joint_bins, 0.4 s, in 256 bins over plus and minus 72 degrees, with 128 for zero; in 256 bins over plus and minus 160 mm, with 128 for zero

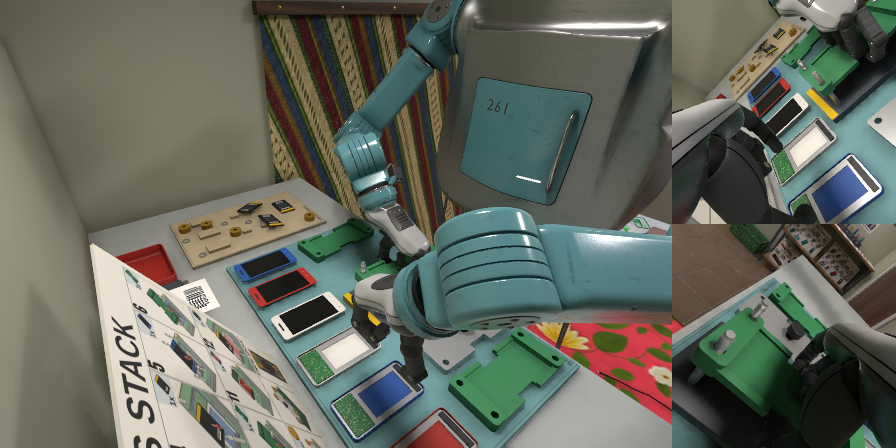R joints 40 21 -53 103 61 -73 -34, 383 3 43, 0 2 -100, -1 100 2, 31, tips 15 16 107, 16 80 108, 6 44 68. L joints 58 21 -39 67 76 -86 -64, 546 128 100, 0 0 -100, 1 100 0, 40, tips 15 -9 116, 15 -85 117, 6 -43 74. Torso joints 320. Base. Camera 752 323 443, -49 -70 -52, -82 57 0

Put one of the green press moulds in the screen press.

132 126 126 130 123 120 137 84 130 130 128 128 127 127 128 128 134 128 128 128 128 128 128 128 107 128 128 128 128 128 128 128 128 128 128 128 128 128
